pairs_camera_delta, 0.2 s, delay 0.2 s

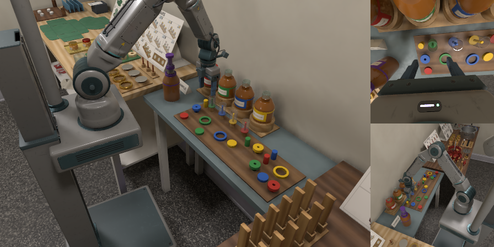R 99 -156 1302, 3 78 62, 56 50 -66, 74. Base. Camera 816, -2 -79 -61

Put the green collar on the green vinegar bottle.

position x=-10 y=+95 z=-8 rotation rx=-0.1 ry=+0.0 rz=+0.1 | base forward=+0 left=+0 turn_left=+0.0
